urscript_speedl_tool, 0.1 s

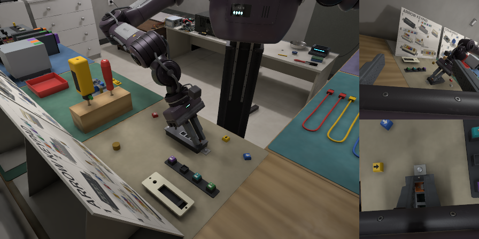R 56 466 529, 44 85 -28, -68 11 -73, 14. L 424 228 389, -98 7 -20, -21 -39 90, 110. Camera 501, 0 60 80, 100 0 0

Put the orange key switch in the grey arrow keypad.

speedl(in_tool([-0.001, 0.000, 0.000, 0.02, 0.08, 0.01]), a=5) # right
rq_move(187) # right
speedl(in_tool([0.000, 0.000, 0.000, 0.00, 0.00, 0.00]), a=5) # left
rq_move(0) # left
